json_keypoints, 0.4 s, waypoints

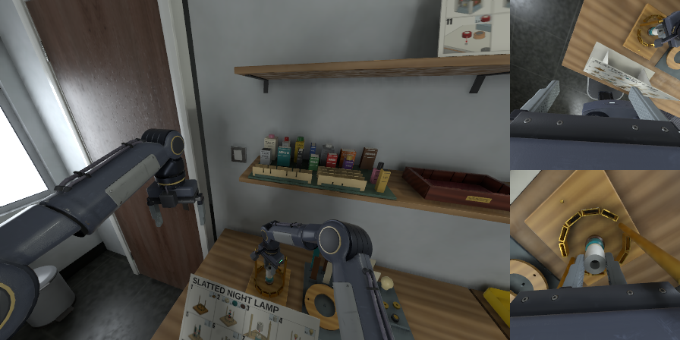R 574 -98 871, 0 0 -100, 79 61 0, 31. L 457 186 1260, 0 0 -100, 0 -100 0, 110. Base. Camera 66 -4 1591, 91 -5 -41, -5 -100 0
{"right": {"points": [574.0, -97.6, 990.6, 553.6, -113.3, 870.6, 594.1, -82.0, 870.6]}, "left": {"points": [457.0, 185.9, 1380.2, 456.8, 120.9, 1260.2, 456.8, 250.9, 1260.1]}, "base": [0.0, 0.0, 0.000]}

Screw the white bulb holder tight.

{"right": {"points": [574.1, -97.5, 990.8, 551.4, -101.0, 870.9, 596.2, -93.8, 870.8]}, "left": {"points": [456.9, 186.0, 1380.1, 456.8, 121.0, 1260.1, 456.8, 251.0, 1260.2]}}
